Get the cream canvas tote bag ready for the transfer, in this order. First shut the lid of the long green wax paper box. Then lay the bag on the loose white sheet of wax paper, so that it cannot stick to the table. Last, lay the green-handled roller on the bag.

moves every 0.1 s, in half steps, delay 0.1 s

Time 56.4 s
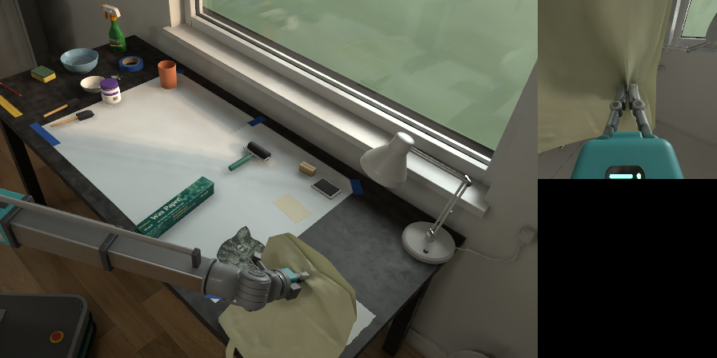C542 R532746433561558554544419539002e481718414

R542544538476500526500
R539542533478500526500
R535538529478500528500
R530534528476500528500
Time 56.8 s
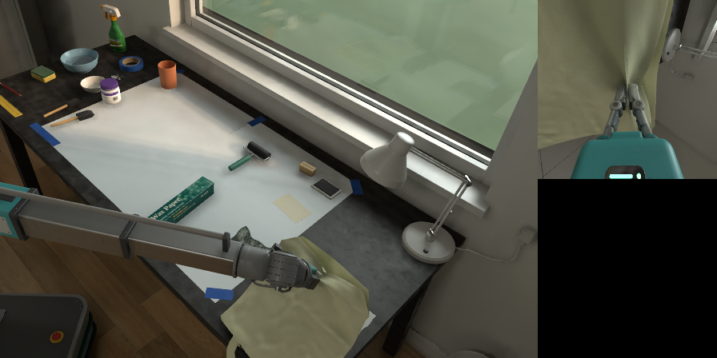C542 R542756441548577541558437552002e496718426

R528530524476500526500
R524528523478500526500
R521526519478500526500
R519522517478500526500
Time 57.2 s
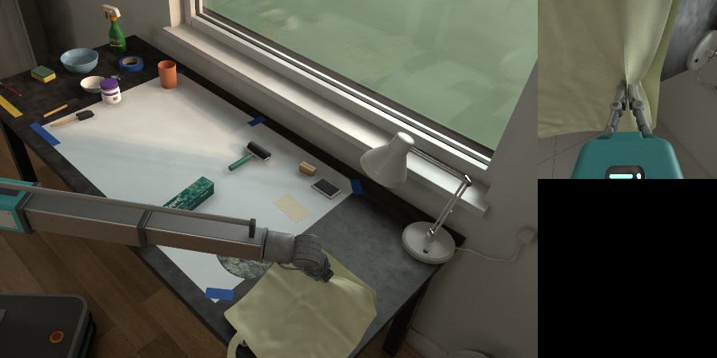C542 R547763446531591526568460561002e509718437

R516516514476500528500
R512512510478500526500
R507508509479500523500
R505504503485500518500
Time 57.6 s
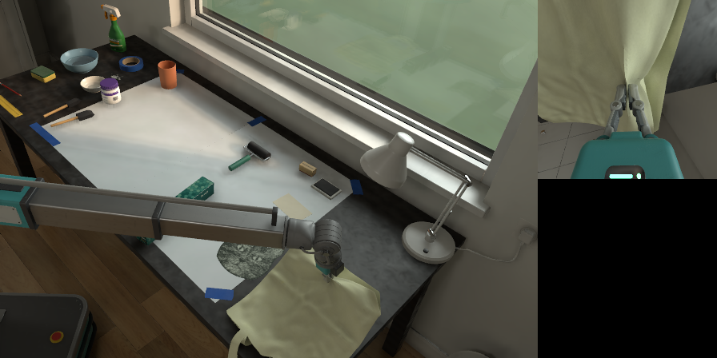C542 R550766449512599510574484566002e521718446

R503500504490500512500
hold
R500500500498500502500
hold
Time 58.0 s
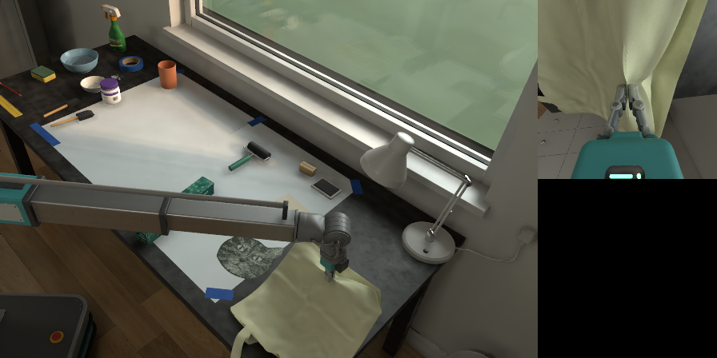C542 R551767449505600503575494566002e524718449

hold
hold
R500508500e498510500
R500524500e500524500
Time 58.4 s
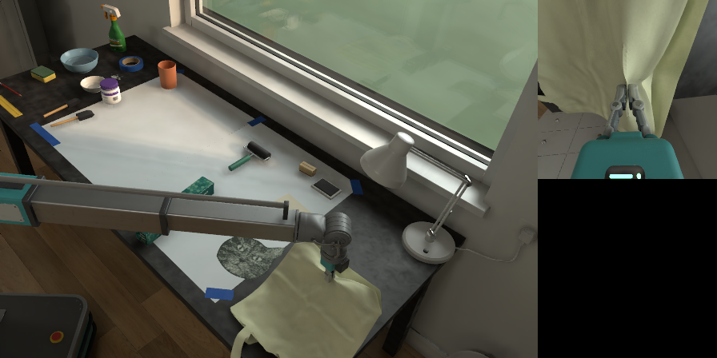C542 R551767449504600503575495566002e524718449

R500540500e500538500
R500550500e500544500
R498556500e500544500
R498556500e500544500
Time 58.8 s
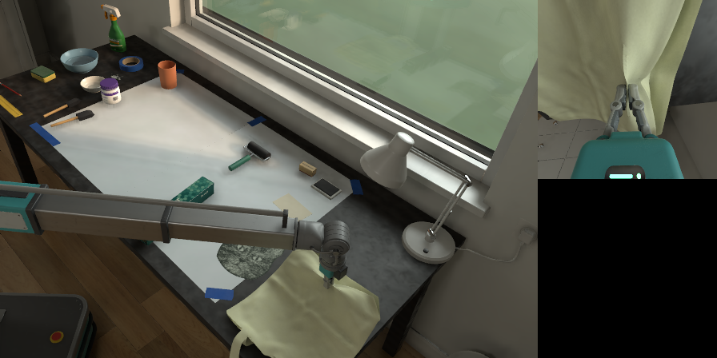C542 R551777449504600503575495566002e524728449

R500556500e500544500
R500556500e500544500
R500554500e500544500
R500544500e500544500
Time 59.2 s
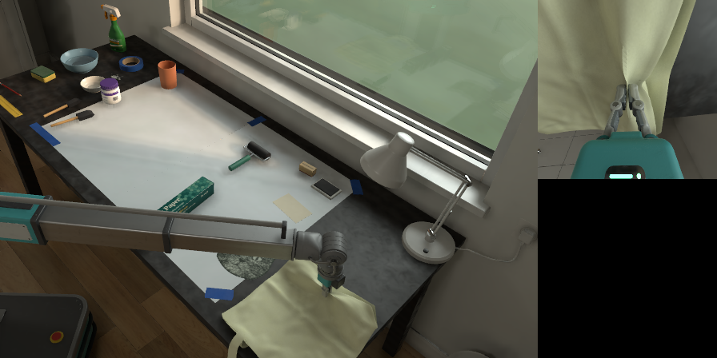C542 R551787449504600503575495566002e524738449

R500526500e500526500
hold
hold
hold
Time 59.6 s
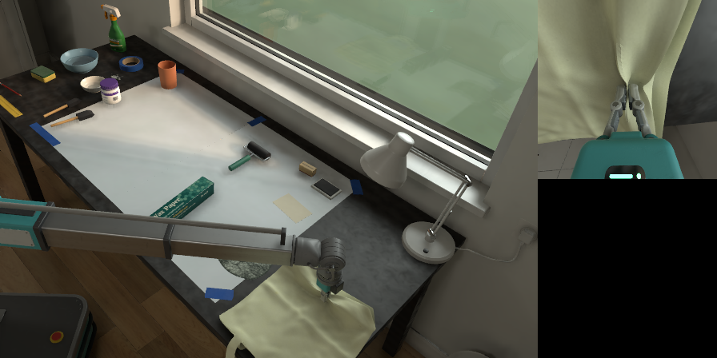C542 R551790449504600503574495566002e524741449

hold
R507500505
R514500512
R518500515
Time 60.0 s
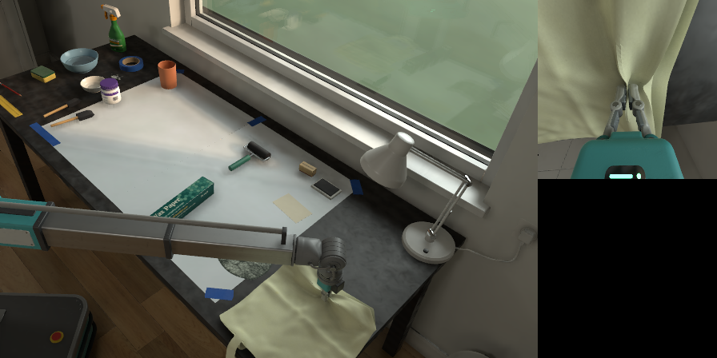C542 R553790450504600503575495566002e526741450

R517498516500500500540
R509498509500500500540
R503498504500500500540
R500498500500500500540
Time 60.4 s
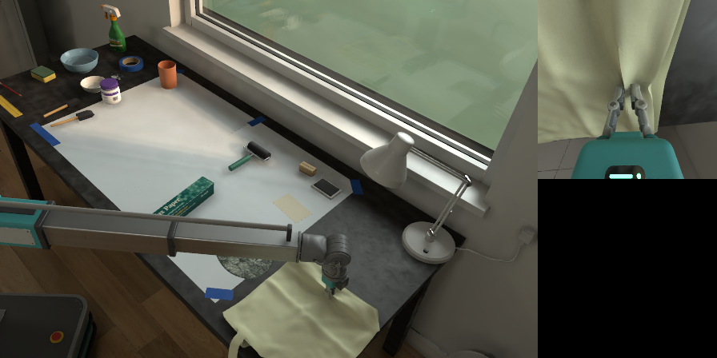C542 R555790453504600503575495566014e528741452

R500500500500500500536
hold
hold
hold
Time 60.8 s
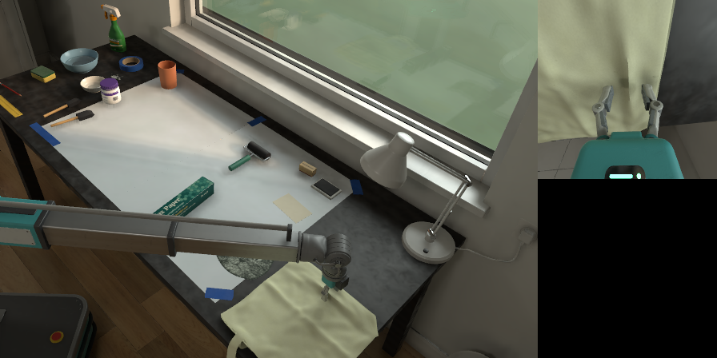C542 R555790453504600503575495566048e528741452

hold
hold
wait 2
R500494500
R500482500e500482500
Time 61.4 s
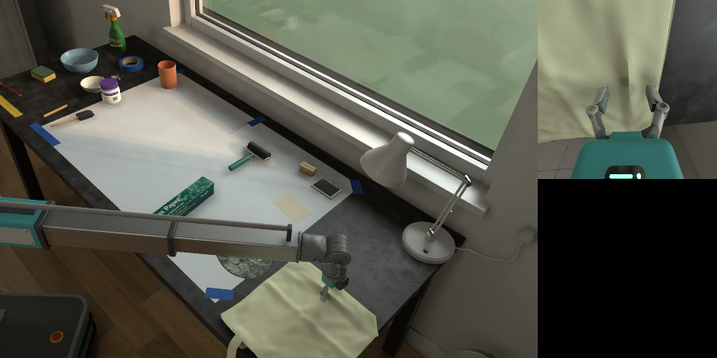C542 R555790453504600503575495566050e528741452

R500466500e500468500
R498452500e500458500
R498446500e500456500
R500446500e500456500
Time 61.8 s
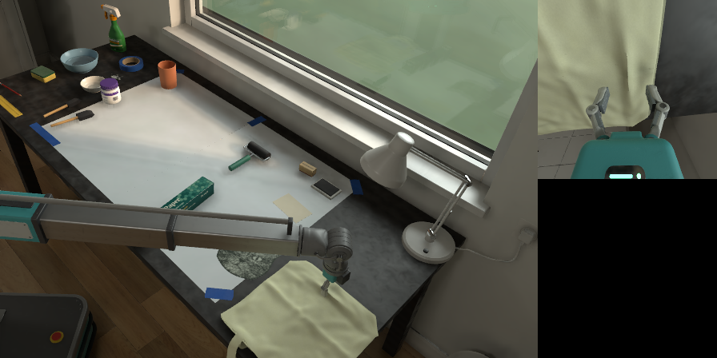C542 R555781453504600503575495566050e528732452

R500452500e502456500
R500468500e502468500
hold
hold
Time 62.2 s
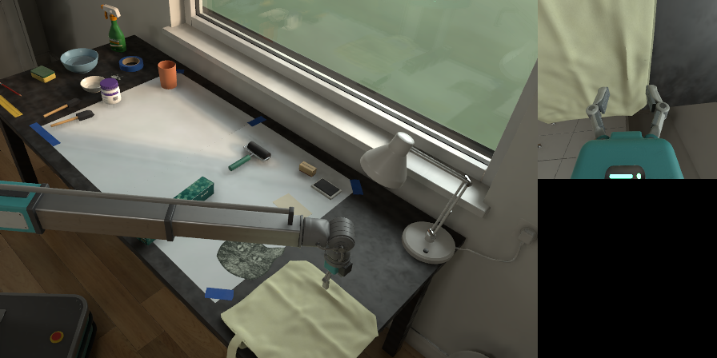C542 R555774453504600503575495566050e528726452

hold
hold
R494500513500496500508
R486500530500490500500
R474498556498482500500
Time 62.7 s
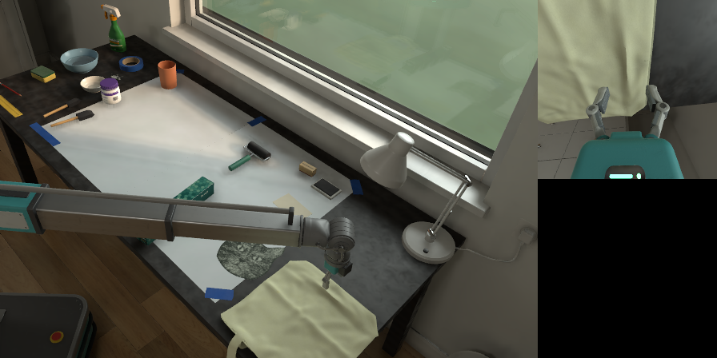C542 R554775454504600503573495568053e527726454

R465498578498476500500
R461498591498472500500
R460500595500470500500
R460500595500470500500
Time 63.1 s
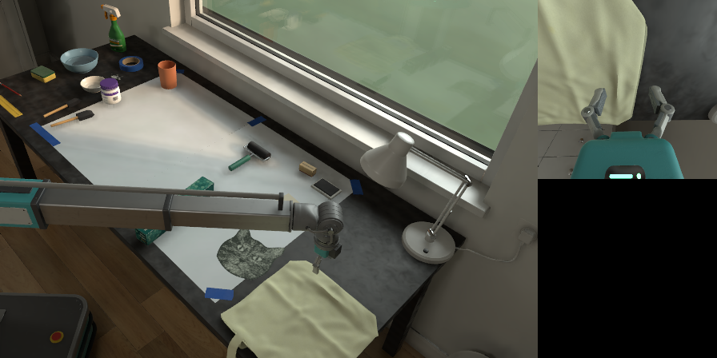C542 R547775472503600503559496581058e519726472

R458500595498470500500
R458498595498468500500
R460500595498468500500
R460500595500470500500
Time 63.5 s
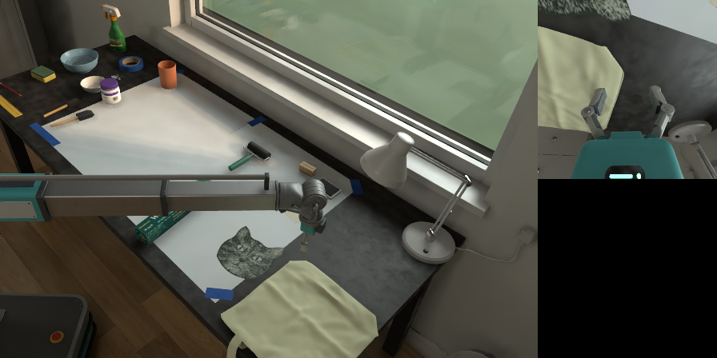C542 R537775493503600502538497592058e510726491

R458500595500470500500
R457498593498470500500
R460498595498470500500
R460500595500470500500
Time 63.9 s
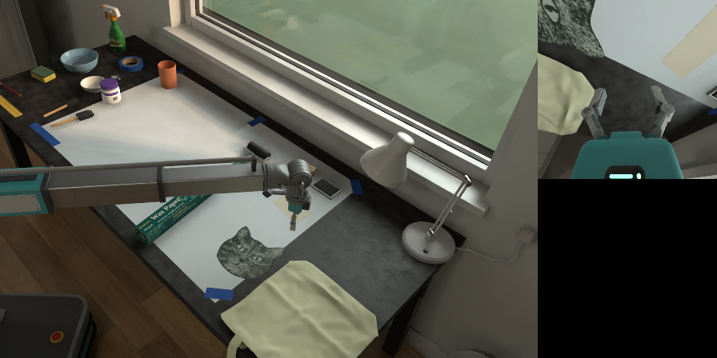C542 R528775513502600501516498599058e502726510

R460500595500470500500
R460498595500470500500
R458498595500470502500
R457500593498470502500
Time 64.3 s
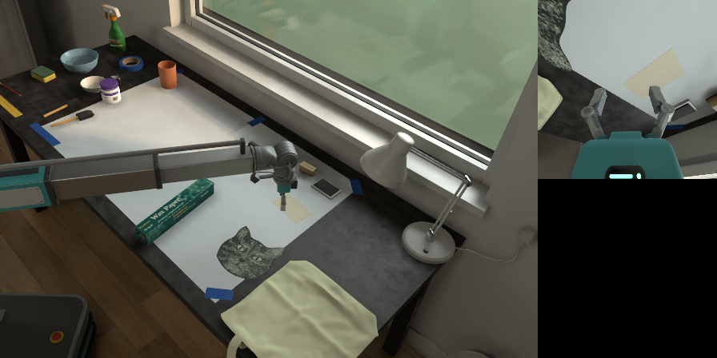C542 R519775534502600501493499600058e493726529

R459500593498470500500
R460500595500470500500
R458498595500470500500
R458500595500470500500
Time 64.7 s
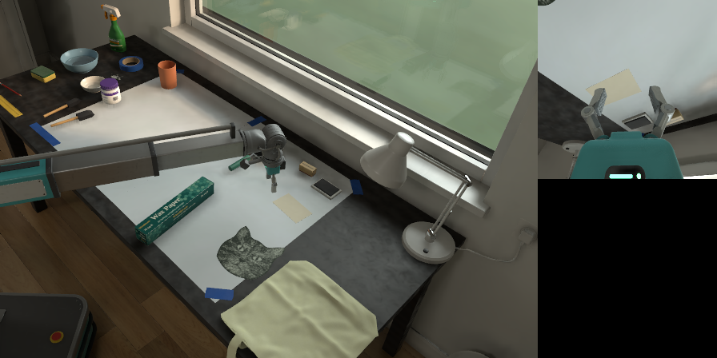C542 R510775555501600501471500596058e485726548

R460500595500470502500
R460500595500470502500
R460500595500470500500
R458500595500470500500
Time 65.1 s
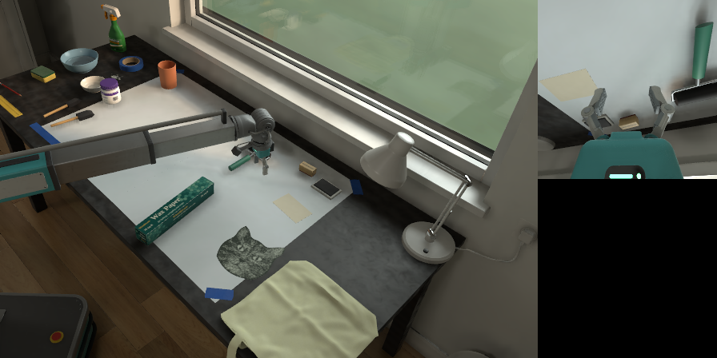C542 R501775576501600501449500586058e477726567

R459500593500470502500
R461500591498470502500
R464500584500472500500
R471500563500480500500
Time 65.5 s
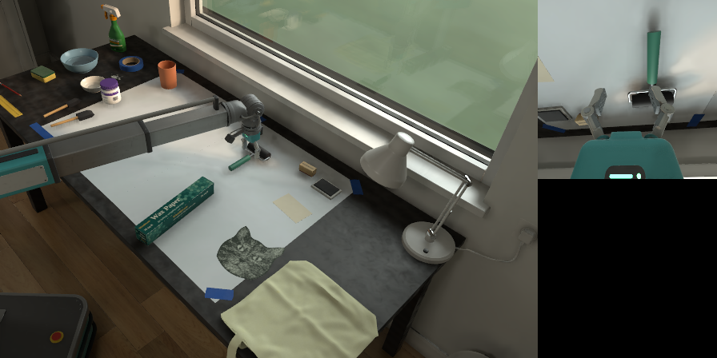C542 R492775596500600500431500572058e470726585

R482500539500488500500
R493500519
hold
hold
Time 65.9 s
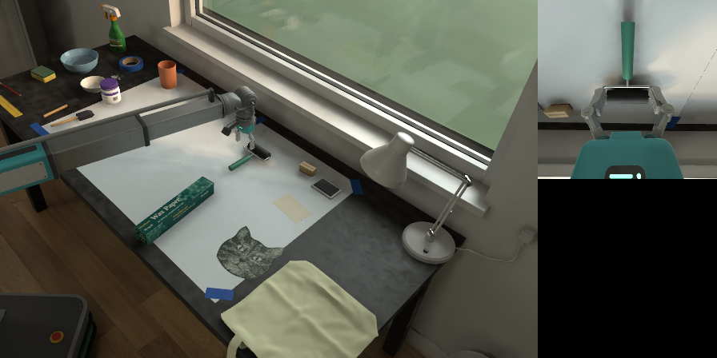C542 R488775604500600500426500567058e468726590

hold
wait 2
R500510500e500510500
R500526500e500526500
R500542500e500538500
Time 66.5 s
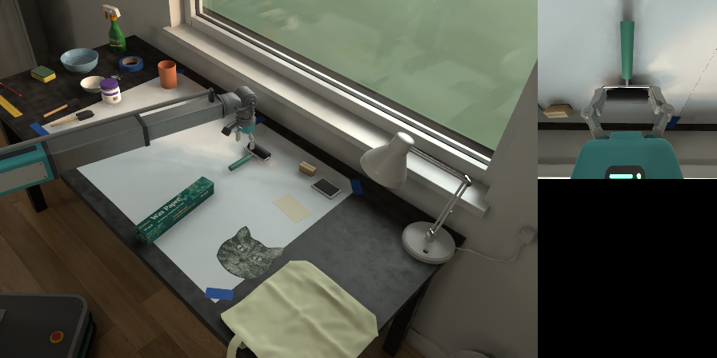C542 R488776604500600500426500567058e468728590

R500552500e500544500
R500556500e500544500
R500556500e500544500
R500554500e500544500
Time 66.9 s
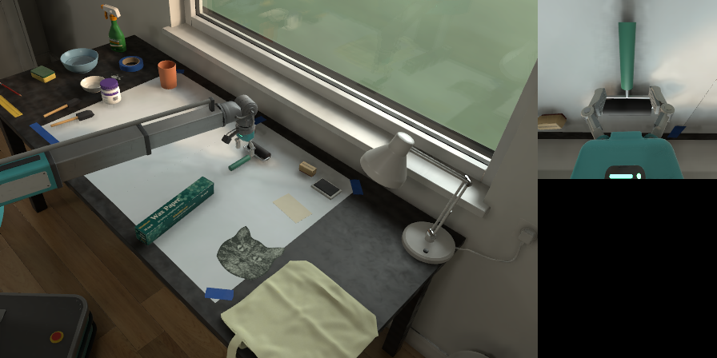C542 R489786604500600500426500567058e468738590

R500544500e500544500
R500526500e500528500
hold
R498496498
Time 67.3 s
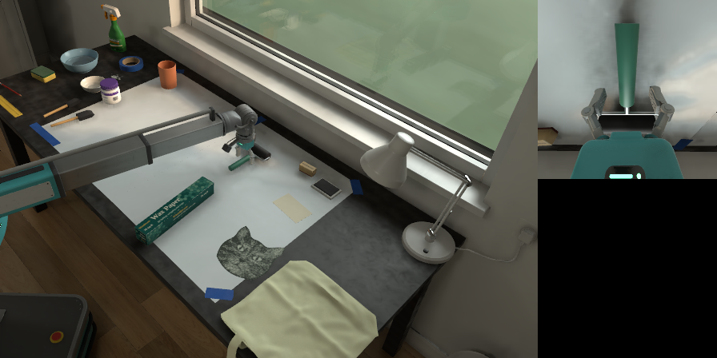C542 R489794604500600500426500567058e468745590

hold
R500500500
R500500500500498500460
R500500500500498500460
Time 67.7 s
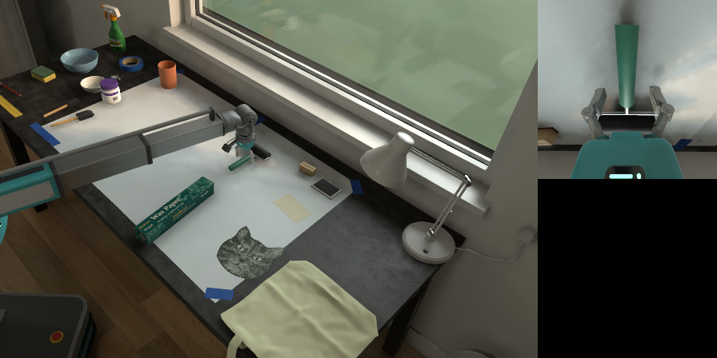C542 R488793604500600500425500566058e468744590

R500500500500500500460
R500500500500502500460
R500500500500500500460
R500500500500500500460
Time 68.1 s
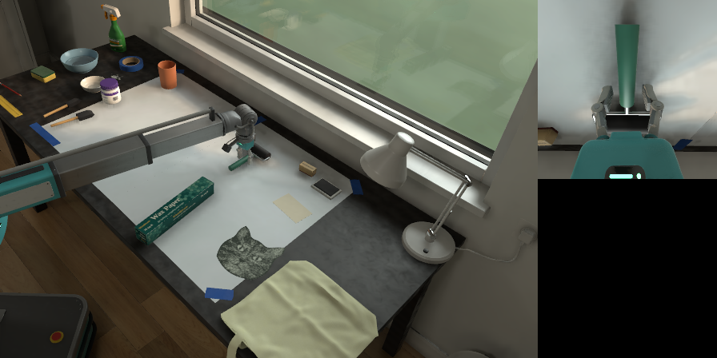C542 R488793604500600500425500567032e468744590

hold
hold
hold
hold
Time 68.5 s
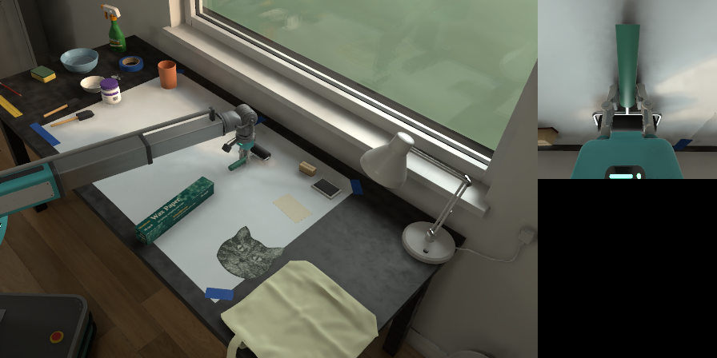C542 R488793604500600500426500567021e468744590

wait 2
R500498500
R500488500e500488500
R500472500e500472500
R498456500e500462500
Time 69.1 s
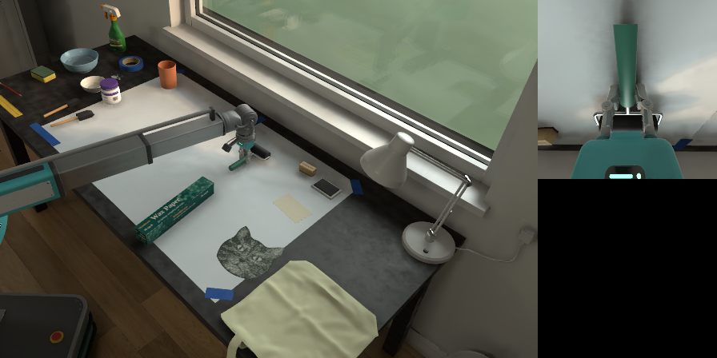C542 R489792604500600500426500567021e468742590

R498444500e500456500
R500440500e500456500
R500440500e500456498
R500442500e500456498
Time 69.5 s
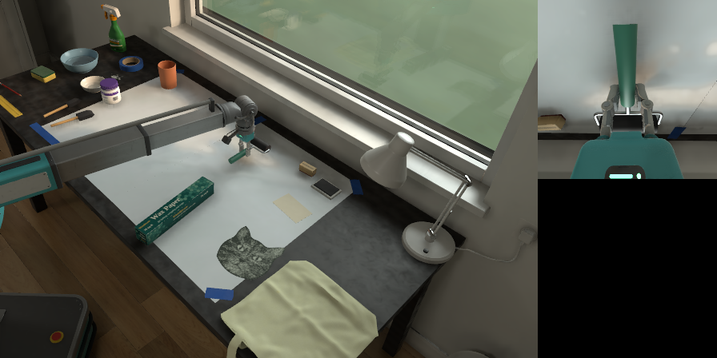C542 R488782604500600500426500567021e468732590

R500448500e500456498
R500462500e500464498
hold
hold
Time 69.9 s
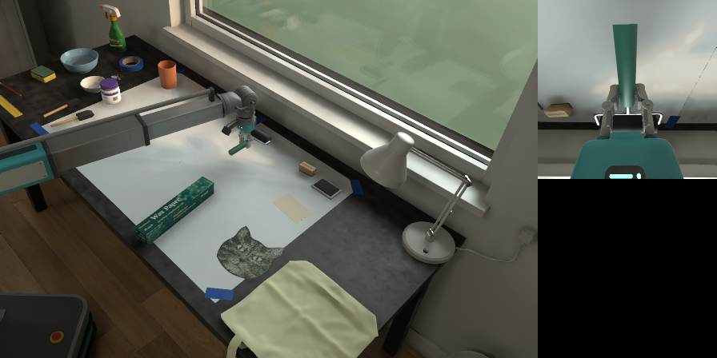C542 R488773604500600500426500567021e468724590

hold
hold
R502498486
R507498467
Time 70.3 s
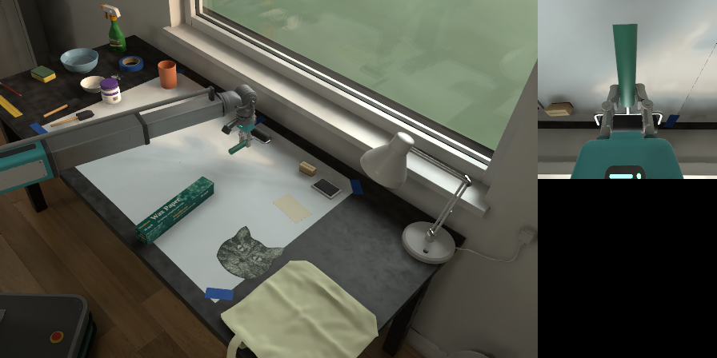C542 R489773604500600500426500567021e468724589

R515498439
R522498418
R526500403
R525500399
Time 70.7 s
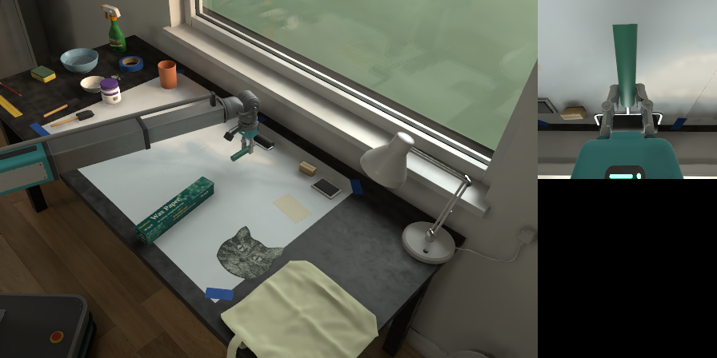C542 R492773589500600500426500567021e472724574

R525500399
R525500399
R525498399
R525498399
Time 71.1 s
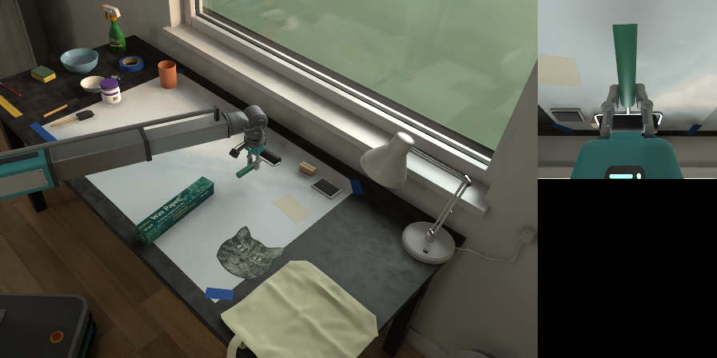C542 R498773567500600500426500567021e477724554

R527498399
R528498401
R526500401
R525500399
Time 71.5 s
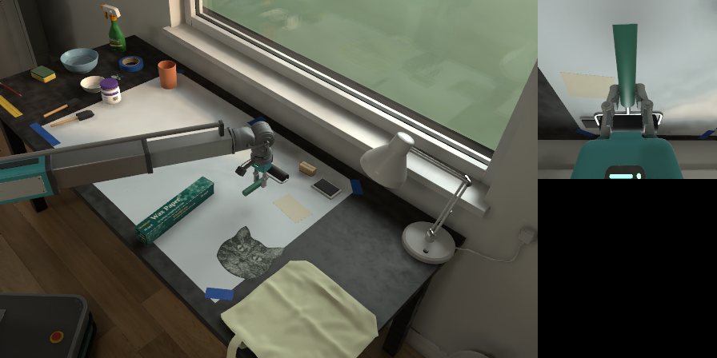C542 R504773545500600500426500567021e482724534

R525498399
R525498399
R525498399
R527500399
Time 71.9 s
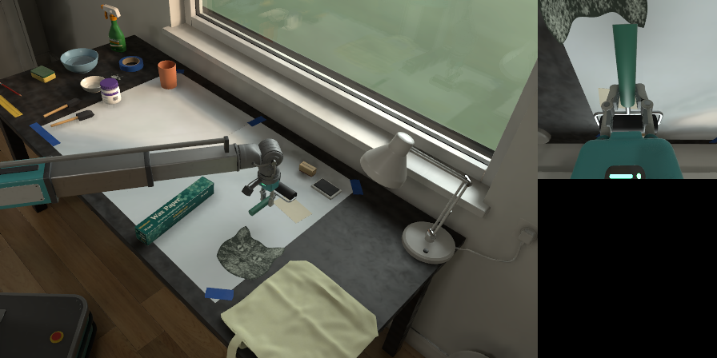C542 R510773523500600500426500567021e487724514

R527500399
R525500399
R526500401
R526500401
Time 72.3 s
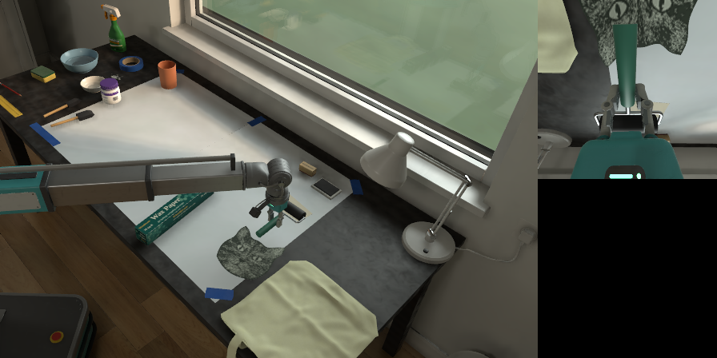C542 R516773500500600500426500567021e492724494

R525500399
R525498399
R527498399
R527498399
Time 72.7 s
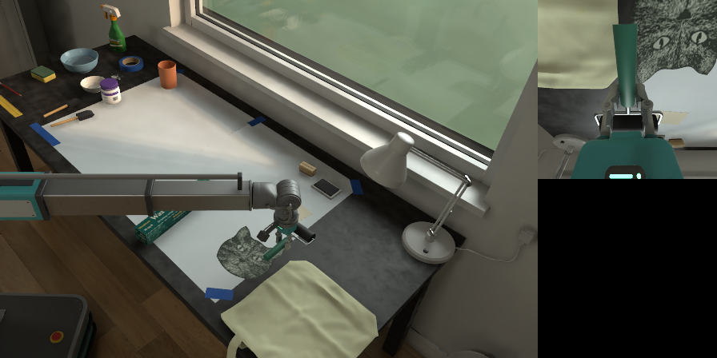C542 R522773478500600500426500567021e498724474

R526498401
R526500401
R525500399
R525498399
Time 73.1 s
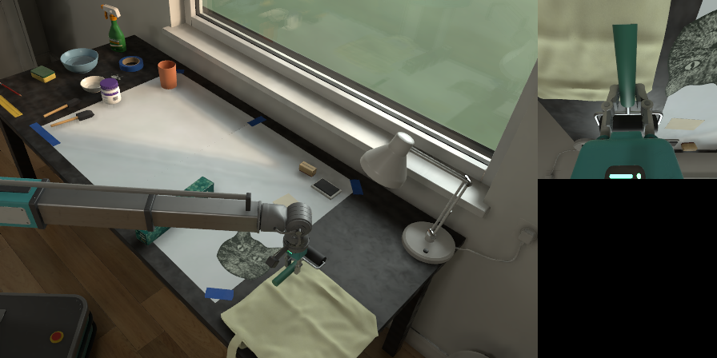C542 R528773456500600500426500567021e504724454

R524498403
R523498410
R516500433500500500500
R510498458
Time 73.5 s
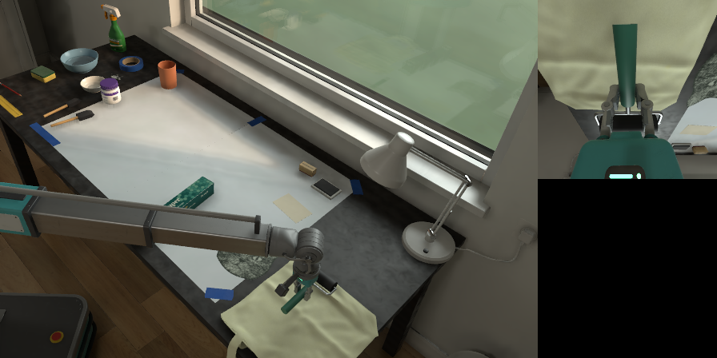C542 R534773436500600500426500567021e509724437

R505498481
hold
hold
R498500502
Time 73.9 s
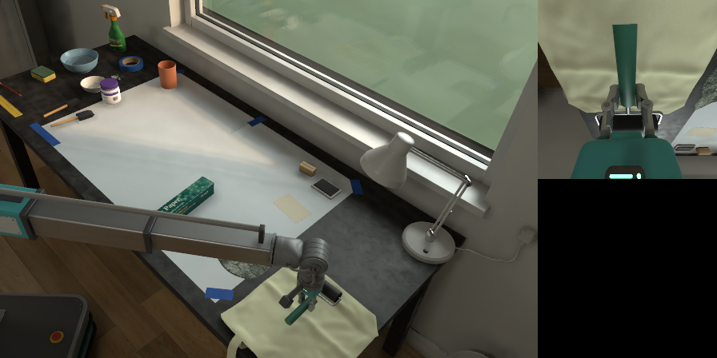C542 R535773432500600500426500567021e510724435

hold
hold
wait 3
R500502500
R500516500e500518500
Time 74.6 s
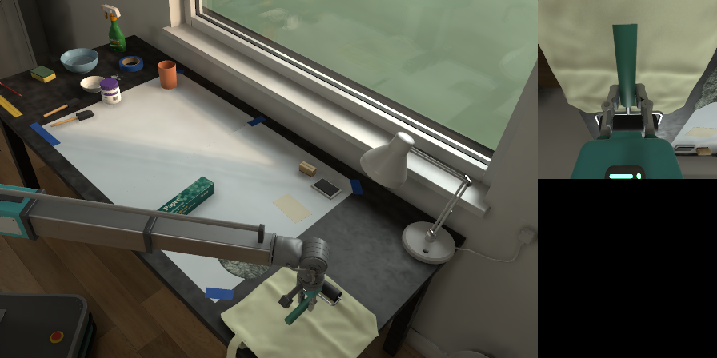C542 R534773432500600500426500567021e510725435

R500534500e500534500
R500548500e500544500
R498554500e500544500
R498554500e500544500
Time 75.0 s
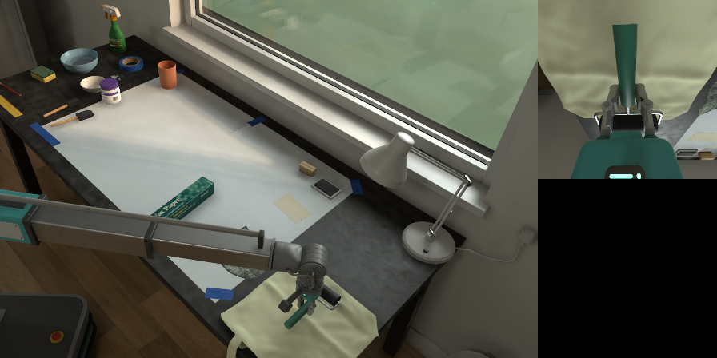C542 R535781432500600500426500567021e510733435

R500552500e500544500
R500542500e500544500
R500524500e500526500
hold
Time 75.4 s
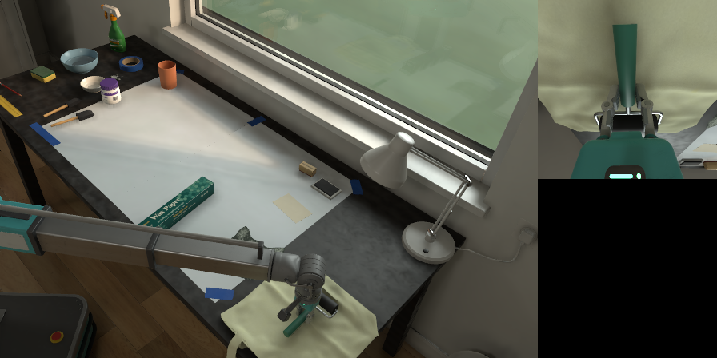C542 R534790432500600500426500567021e510742435

hold
hold
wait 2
R498500500
R500502500
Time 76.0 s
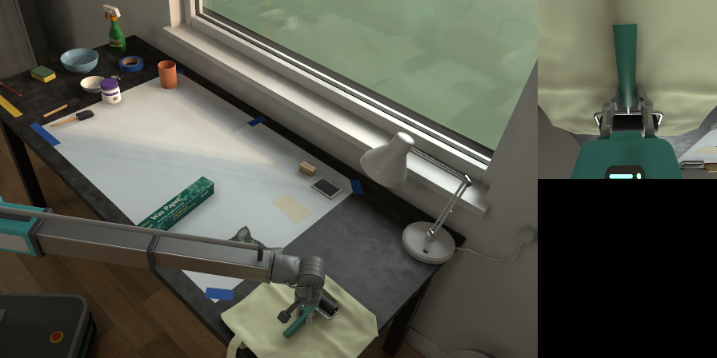C542 R534790432500600500426500567021e510741435

R500504500
R500506500
R498506500
R500508500
